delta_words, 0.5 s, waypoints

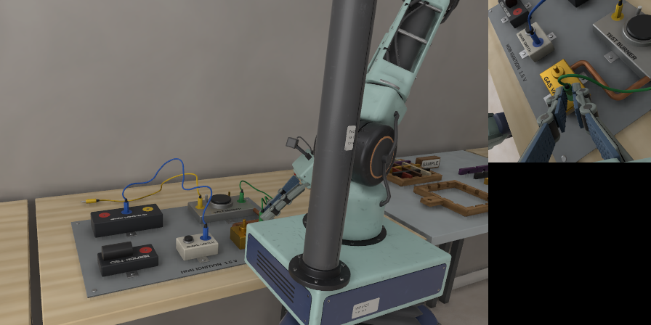R 87 446 964, -64 76 -7, -10 1 99, 11. Base. Camera 524, 2 31 95, 100 -6 0

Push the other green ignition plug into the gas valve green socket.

R left 1 down 11 tipaway 0 close 11 B500500500
